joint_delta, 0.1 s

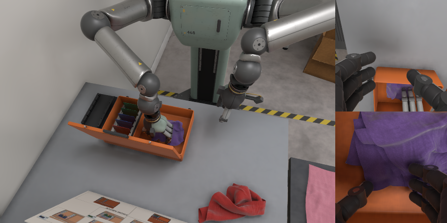R joints 111 20 -118 93 -66 19 63, 557 -92 34, 0 5 -100, -16 99 4, 50, tips 0 -35 145, 23 33 147, 0 33 146, -23 33 147. L joints 135 39 -120 118 -64 33 -11, 467 149 173, 0 -17 -99, 100 0 0, 44, tips 0 31 145, 23 -30 146, 0 -30 146, -23 -29 146. Torso joints 590. Base. Camera 959 146 896, -51 -23 -83, -29 95 -9

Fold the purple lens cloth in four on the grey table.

R492500498499504492500501t500500500i500501500m500500500r500500500 L500500500500500500500501t500501500i500500500m500500500r500500500 B500500500
